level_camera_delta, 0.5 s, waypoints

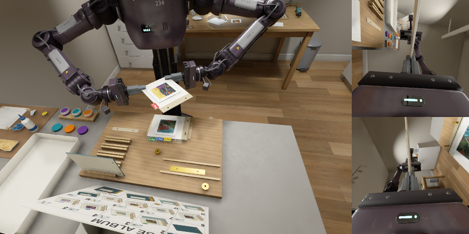R -170 440 573, 99 0 15, 0 100 0, 1. L -71 441 631, -98 -1 -18, 1 -100 0, 2. Base. Camera 663, -6 73 68, 100 8 0

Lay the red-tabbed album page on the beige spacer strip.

R500500500500500500532 L500501500500500499498 B500500500
